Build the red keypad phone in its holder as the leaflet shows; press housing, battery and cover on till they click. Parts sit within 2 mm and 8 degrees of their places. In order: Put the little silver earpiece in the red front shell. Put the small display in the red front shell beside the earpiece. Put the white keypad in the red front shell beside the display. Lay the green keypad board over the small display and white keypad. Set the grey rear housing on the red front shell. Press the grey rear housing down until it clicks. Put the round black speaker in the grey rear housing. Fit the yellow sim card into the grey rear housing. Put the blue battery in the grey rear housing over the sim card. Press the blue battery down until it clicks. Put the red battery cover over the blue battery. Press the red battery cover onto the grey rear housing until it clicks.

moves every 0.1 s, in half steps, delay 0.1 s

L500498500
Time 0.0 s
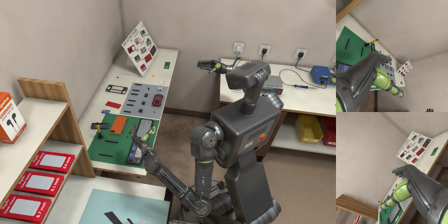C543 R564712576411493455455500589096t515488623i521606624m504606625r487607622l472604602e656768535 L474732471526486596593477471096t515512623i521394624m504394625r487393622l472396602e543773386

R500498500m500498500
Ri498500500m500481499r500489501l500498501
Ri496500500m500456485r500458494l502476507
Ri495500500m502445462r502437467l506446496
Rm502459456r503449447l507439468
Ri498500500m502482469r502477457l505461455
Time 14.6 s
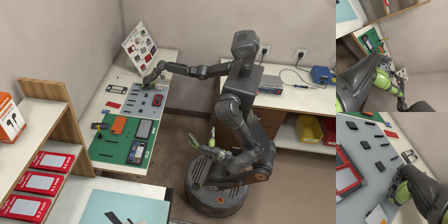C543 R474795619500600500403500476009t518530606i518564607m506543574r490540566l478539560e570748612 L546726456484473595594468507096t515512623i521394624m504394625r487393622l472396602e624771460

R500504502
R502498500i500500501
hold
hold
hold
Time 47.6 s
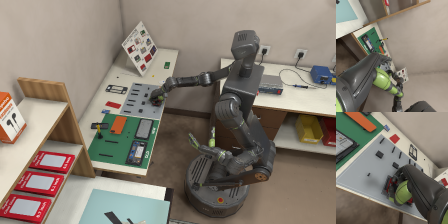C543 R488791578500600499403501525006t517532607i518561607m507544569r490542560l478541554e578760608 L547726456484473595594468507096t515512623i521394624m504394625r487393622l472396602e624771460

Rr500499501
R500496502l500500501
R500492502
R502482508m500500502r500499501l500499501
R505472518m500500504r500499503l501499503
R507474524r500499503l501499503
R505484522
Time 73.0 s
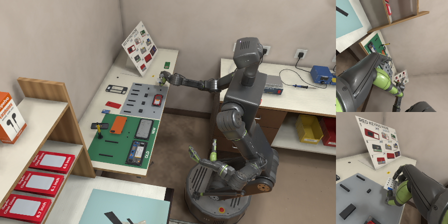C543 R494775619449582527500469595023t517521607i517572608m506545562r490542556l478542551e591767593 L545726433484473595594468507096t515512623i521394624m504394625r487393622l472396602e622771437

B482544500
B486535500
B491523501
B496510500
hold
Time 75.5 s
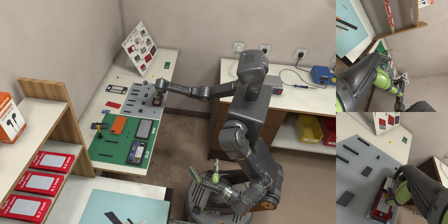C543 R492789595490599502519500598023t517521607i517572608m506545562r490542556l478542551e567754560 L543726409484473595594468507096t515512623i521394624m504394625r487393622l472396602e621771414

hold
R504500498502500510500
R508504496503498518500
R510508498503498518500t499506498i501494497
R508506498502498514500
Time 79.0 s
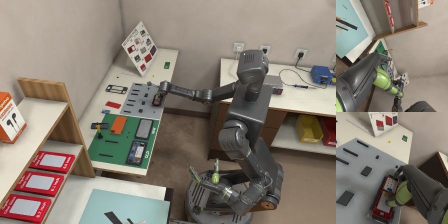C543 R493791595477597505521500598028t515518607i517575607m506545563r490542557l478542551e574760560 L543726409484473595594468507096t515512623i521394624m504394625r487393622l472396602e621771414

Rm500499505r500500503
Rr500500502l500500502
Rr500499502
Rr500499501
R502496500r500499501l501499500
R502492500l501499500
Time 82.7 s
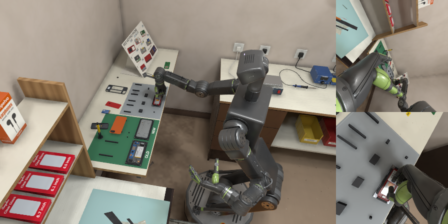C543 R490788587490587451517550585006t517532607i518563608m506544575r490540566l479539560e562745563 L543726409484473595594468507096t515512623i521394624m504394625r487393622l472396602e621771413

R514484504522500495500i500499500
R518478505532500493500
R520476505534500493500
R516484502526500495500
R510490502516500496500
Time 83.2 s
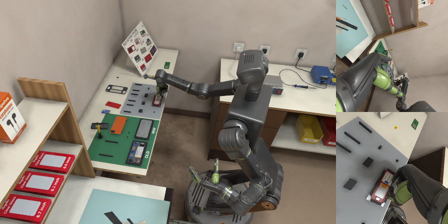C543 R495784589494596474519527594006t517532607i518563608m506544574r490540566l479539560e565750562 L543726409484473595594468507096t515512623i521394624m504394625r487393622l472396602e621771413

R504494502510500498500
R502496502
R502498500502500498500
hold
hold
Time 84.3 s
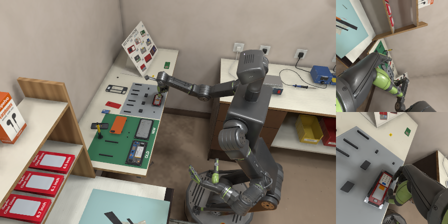C543 R495782590490598486519516597017t516524608i517570608m506544574r490540566l479539560e568754562 L543726410484473595594468507096t515512623i521394624m504394625r487393622l472396602e621771413

R508480494537504539500e556550504
R508480492537504541500e558546504
R506482492535504541500e552540500
R504488494527504531500
R502492498517502521500
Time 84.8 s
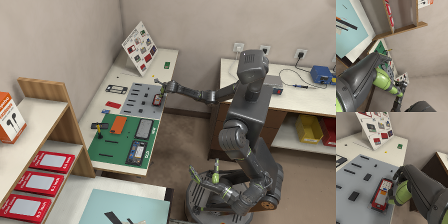C543 R496777589456588518522492597019t517523607i517570607m506544574r490540566l479539560e582766562 L543726409484473595594468507096t515512623i521394624m504394625r487393622l472396602e621771414

R500496500510500510500
hold
hold
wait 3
R500500502
R500500504
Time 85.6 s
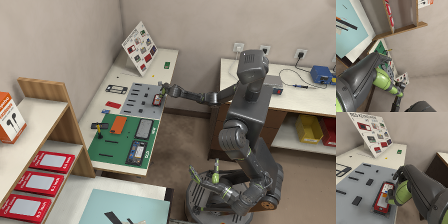C543 R496776589448582525524485596019t517523607i517570607m506544574r490540566l479539560e585768562 L543726409484473595594468507096t515512623i521394624m504394625r487393622l472396602e621771414

hold
hold
hold
B502498500
R500500500 B510490500
B520480500
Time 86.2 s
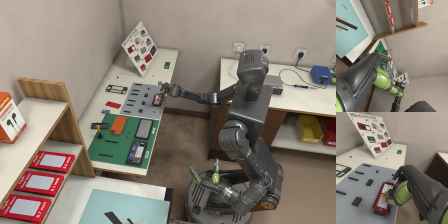C543 R496775590448582526524485596019t517523607i517570607m506544574r490540566l479539560e585768563 L543726410484473595595468507096t515512623i521394624m504394625r487393622l472396602e621771414

B529471500
B536464499
B540459499
B541458499
B540460500
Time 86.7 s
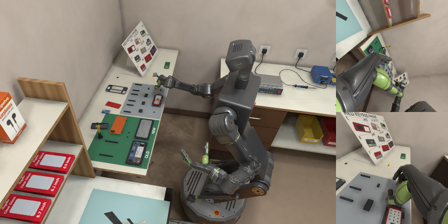C543 R487776616449582525524485596019t517523607i517570607m506544574r490540566l479539560e578768585 L534726436484473595594468507096t515512623i521394624m504394625r487393622l472396602e613771436

B536464500
B529470500
B521479499
B511489500
hold
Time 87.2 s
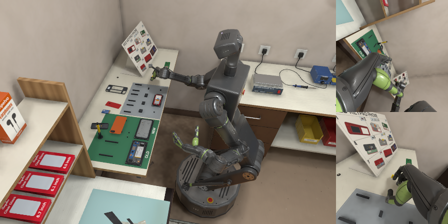C543 R480776639449582525524486596019t517523607i517570607m506544574r490540566l479539560e570768609 L527726459484473595594468507096t515512623i521394624m504394625r487393622l472396602e605771460

hold
hold
hold
hold
hold
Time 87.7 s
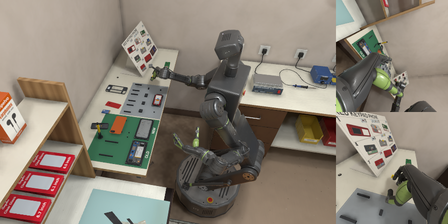C543 R480776637448582526524485596019t517523607i517570607m506544574r490540566l479539560e569768610 L527726457484473595595468507096t515512623i521394624m504394625r487393622l472396602e605771461

hold
hold
hold
R508500514504492494500
R515502530508480486500
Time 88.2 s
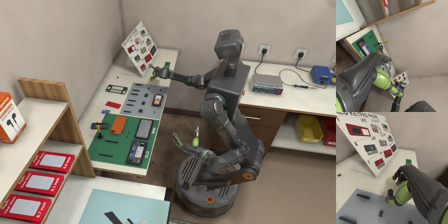C543 R480776638449582525523485596019t517523607i517570607m506544574r490540566l479539560e569768610 L527726457484473595595468507096t515512623i521394624m504394625r487393622l472396602e604771461

R525506551511468478500
R530506567513458472500
R536506575515450468500
R538506577515446466500e578460580
R538508577511444468500e576448578
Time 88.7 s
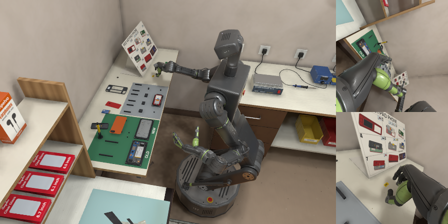C543 R490778656464591518476472593019t517523607i517570607m506544574r490540566l479539560e587762629 L527726457484473595595468507096t515512623i521394624m504394625r487393622l472396602e604771461

R536506579509442470500
R536506579507440470500
R538506579505440472500
R536508577503442474500
R534508577501444476500
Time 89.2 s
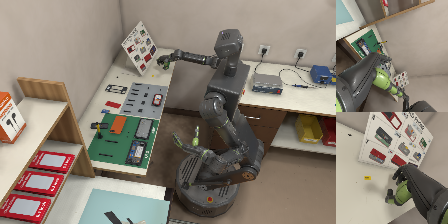C543 R499780676481598510428479566019t517523607i517570607m506544574r490540566l479539560e601749643 L527726458484473595595468507096t515512623i521394624m504394625r487393622l472396602e604771461

R534508573499446478500
R532508569497448480500
R524512559496454484500
R517516545496462488500
R511518526498474492500
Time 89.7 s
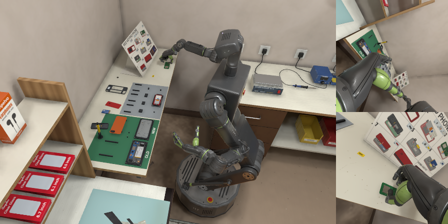C543 R508784694496600501403496525019t517523607i517570607m506544574r490540566l479539560e598738648 L527726458484473595595468507096t515512623i521394624m504394625r487393622l472396602e604771461

R508518512498484494500
R504514504
R500506502
R498504500502500500500
hold
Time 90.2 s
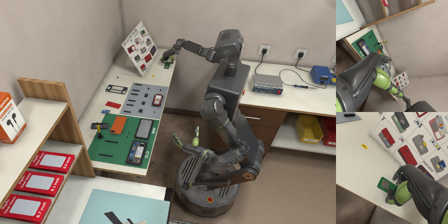C543 R510788697500600500401500515019t517523607i517570607m506544574r490540566l479539560e591737647 L527726458484473595595468507096t515512623i521394624m504394625r487393622l472396602e604771461

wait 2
R500498498
hold
R498500496
R496504492
R494512490500502500500
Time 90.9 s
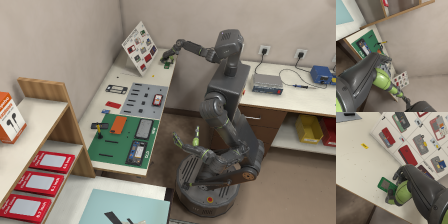C543 R510788697500600500401500515019t517523607i517570607m506544574r490540566l479539560e591737647 L527726458484473595595468507096t515512623i521394624m504394625r487393622l472396602e604771461

R494524490
R496528490
R498522494
R500512498
R500506500
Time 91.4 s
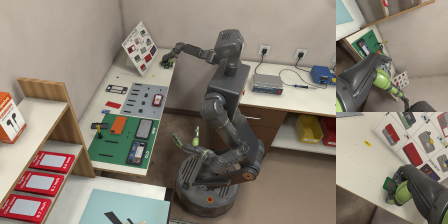C543 R509794695500600500401500516019t517523607i517570607m506544574r490540566l479539560e591740646 L527726458484473595595468507096t515512623i521394624m504394625r487393622l472396602e604771461

hold
R498502498
Ri500500501
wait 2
R500504498t501505500i500496501
hold
R500504498500500498500i501495500
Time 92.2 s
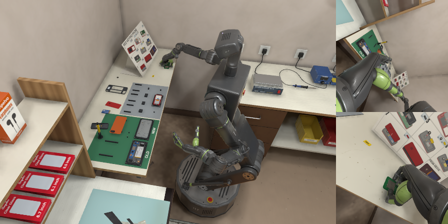C543 R509795695499600500401499516014t517526606i517567608m506544574r490540566l479539560e590740646 L527726457484473595595468507096t515512623i521394624m504394625r487393622l472396602e604771461

Rt500501500i501495500
Rt500497500i501495500
Ri500498500
Rt500501499m500500499
Rt500505499i500498499m500500497r500500498l500500498
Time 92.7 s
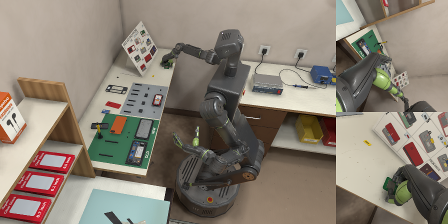C543 R509795695500600500401500516013t517525606i518563607m506544574r490540566l479539560e590740646 L527726458484473595595468507096t515512623i521394624m504394625r487393622l472396602e604771461

Rt500507498i500496498r500500497l501500497
Rm500500497
Rt500504498m500500497r500500497l501501497
Ri501494498m500500497r500500497
Rm500500497l500500498
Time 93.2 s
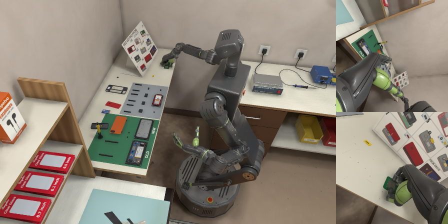C543 R509795695500600500401500516011t517528606i518565607m506544570r490540562l479540556e590740646 L527726457484473595595468507096t515512623i521394624m504394625r487393622l472396602e604771461

Rm500500497r500500497l500500498
hold
R500500498m500500497r500501497l500501498
R500490498
R498474496502500502500
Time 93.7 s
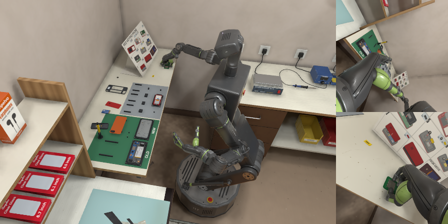C543 R509794695500600500401500516011t517528607i518565608m506544565r491540558l479540553e590740646 L527726458484473595595468507096t515512623i521394624m504394625r487393622l472396602e604771461

R498452488504500504500i501493497m500501498r499501499l500501498
R497444472510500506500
R494448446516500512500
R490458422517500519500r500501499
R487468398519500523500
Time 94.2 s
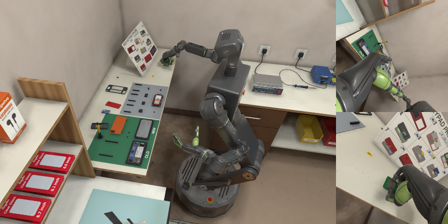C543 R508783687492599510402491516012t518528607i517565608m506545563r490542557l478542551e601739648 L527726458484473595595468507096t515512623i521394624m504394625r487393622l472396602e604771461

R482478379517500525500
R480488369513498524500
R478494367509498524500
R476496367501498520500
R476498369498498516500
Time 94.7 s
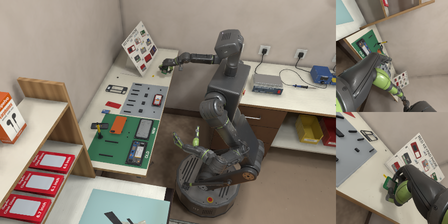C543 R503778654470593523406467513012t518528607i517565608m506545563r490542556l478542551e615745645 L527726458484473595595468507096t515512623i521394624m504394625r487393622l472396602e604771461

R476498373494500510500e473558465
R476498373488500504500
R476498373486498496500
R474500375484498490500
R472500377482498483500
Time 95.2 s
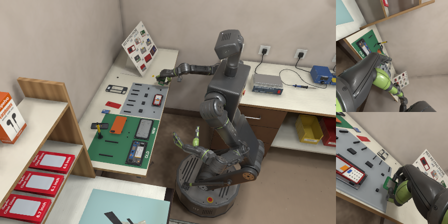C543 R497778618467593514408465516012t518528607i517565608m506545563r490542556l478542551e606761635 L527726457484473595595468507096t515512623i521394624m504394625r487393622l472396602e605771461

R474504379485498478500
R475510387487498472500
R475516397489500468500
R480524419493500472500
R486532444497500478500
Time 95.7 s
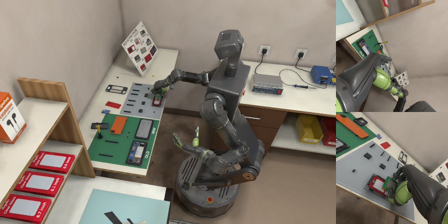C543 R491781586490600501402490518012t518528607i517565608m506545563r490542556l478542551e580768619 L527726457484473595594468507096t515512623i521394624m504394625r487393622l472396602e605771461

R493532470498500484500
R496526490
R500518500
R500510502
R500504502
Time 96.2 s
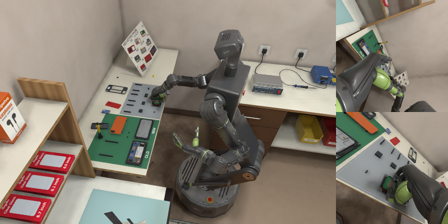C543 R490788580500600500402500518012t518528607i517565608m506545563r490542556l478542551e574770613 L527726457484473595594468507096t515512623i521394624m504394625r487393622l472396602e605771461

Rt498503498r500501499
R500500502
hold
hold
R498504506
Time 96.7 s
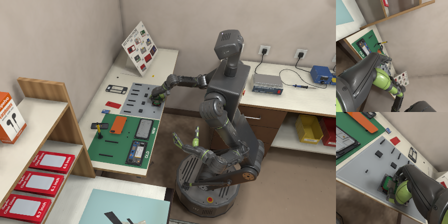C543 R490789580500600500402500518012t516528607i517565608m506545563r490543556l478542551e574770613 L527726457484473595595468507096t515512623i521394624m504394625r487393622l472396602e605771461

R498508512
R500508510498498500500
R500504504
R500502500
hold
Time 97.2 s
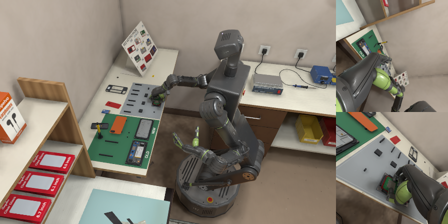C543 R489791582500600499402500517012t516528607i517565608m506545563r490543556l478542551e576770613 L527726457484473595595468507096t515512623i521394624m504394625r487393622l472396602e605771461

hold
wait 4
R498500502500504498500e494494502
R498500502502506498500
hold
R498500500
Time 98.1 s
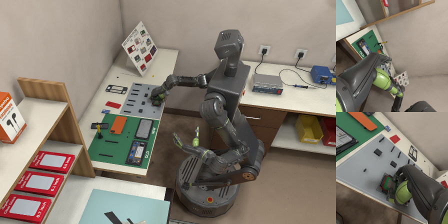C543 R489791582500600500402500520012t516528607i517565608m506545563r490543556l478542551e575769613 L527726457484473595595468507096t515512623i521394624m504394625r487393622l472396602e604771461

hold
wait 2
R500498502
R500496502498502500500
R500498502
R500502500
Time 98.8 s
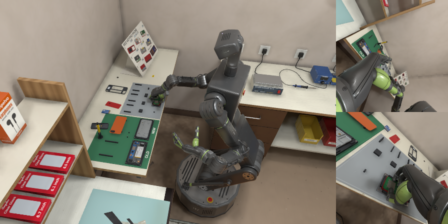C543 R489790582500600500402500521012t516528607i517565608m506545563r490543556l478542551e574769613 L527726457484473595595468507096t515512623i521394624m504394625r487393622l472396602e604771461

hold
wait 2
R500498502
R500496502
R500498502
hold
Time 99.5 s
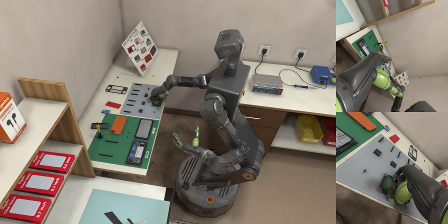C543 R489791581500600500402501521012t516528607i517565608m506545563r490543556l478542551e575769613 L527726457484473595595468507096t515512623i521394624m504394625r487393622l472396602e604771461

hold
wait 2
Rt500501499i501497498
R500500500t501500500i500499500
Rt500498500i500502500
Rt499497500i499503500
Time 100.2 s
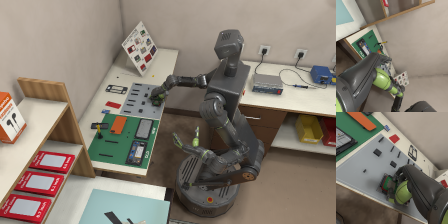C543 R489791581500600500402501521012t517528607i518565608m506545563r490543556l478542551e575769613 L527726457484473595595468507096t515512623i521394624m504394625r487393622l472396602e604771461

Rt499498500m500500501r500499501l500500501
Rt500499500m500499505r500498504l500499503
Rm500498507r500497505l501497504
Rm500499507r500499506l501498505
Rm500500506l500499503
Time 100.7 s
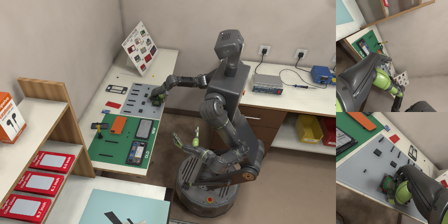C543 R489791581500600500402501521015t516525607i517568608m506543569r490540560l479539554e575769613 L527726457484473595595468507096t515512623i521394624m504394625r487393622l472396602e604771461

Rr500500502l500500502
Rt501500500r500500502l500500502
R500496502m500500501r500500502
R500492502r500500502l501500502
R502482508r500500502
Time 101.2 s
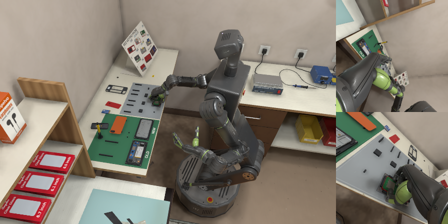C543 R489790581500600500402500521015t517525607i517568608m506543574r490540564l478539558e575769613 L527726457484473595595468507096t515512623i521394624m504394625r487393622l472396602e604771461

R503472518l500500502
R505474522l500500501
R505486522
R504494516
R502498510
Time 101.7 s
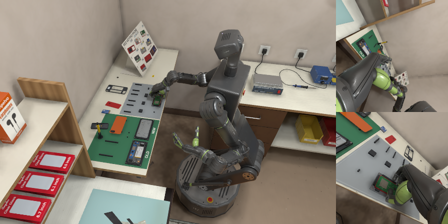C543 R490785586500600500402500521015t517525607i517568608m506543574r490540566l479539560e575768616 L527726457484473595595468507096t515512623i521394624m504394625r487393622l472396602e604771461

R500500506
hold
R500500502
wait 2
R504496502498500488500t500505500i500495500
R510494502495500474500
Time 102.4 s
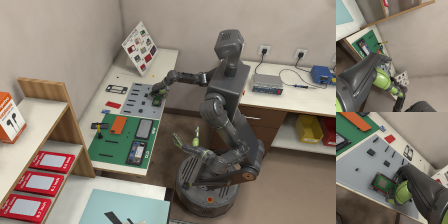C543 R490785587500600500402500521015t517525607i517568608m506543574r490540566l479539560e575767617 L527726457484473595595468507096t515512623i521394624m504394625r487393622l472396602e604771461

R514496500491500460500i500495500
R518500501491500452500t500502500i500497500
R518504501491500456500t500502500
R516510500491500462500e468476499
R512510500495500472500t500500499i500497499e478476507
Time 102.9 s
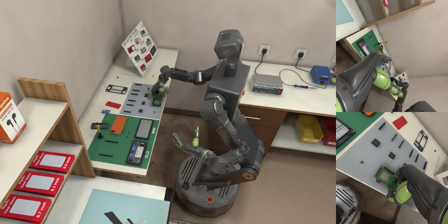C543 R496785587535593493409536520007t517531607i518562608m506543574r490540566l479539560e564762614 L527726457484473595594468507096t515512623i521394624m504394625r487393622l472396602e604771461

R508508502496500484500t500501500i500500499e488482508
R504510502498500492500e498490508
R502512502i500501500e502494510
R500510502e502496510
Re504496510
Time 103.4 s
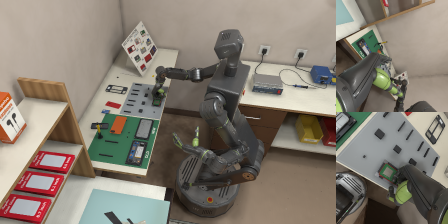C543 R498788586549587490415550518004t517532607i518561607m506543574r490540566l479539560e561757617 L527726457484473595594468507096t515512623i521394624m504394625r487393622l472396602e604771461

R504506502
R508506502i499502502
R510506502
R510506502i499503502
hold
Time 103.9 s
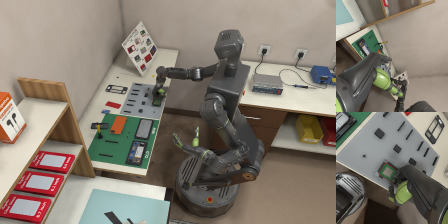C543 R499788587548587490415549518004t517533607i518560607m506543574r490540566l479539560e562757618 L527726457484473595595468507096t515512623i521394624m504394625r487393622l472396602e604771461

hold
R504502500e500494506
R502498502500500500500i499503502e502488514
R500492508502500510500e511488522
R498484514503500522500e523494527
